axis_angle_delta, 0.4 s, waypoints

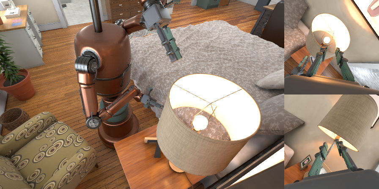R 549 -259 354, 84 -45 30, -50 -46 73, 35. L 546 -332 776, 61 -39 -69, -25 -92 31, 33. Camera 581 -831 1079, -21 65 -73, 95 32 1

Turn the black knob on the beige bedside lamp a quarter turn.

done
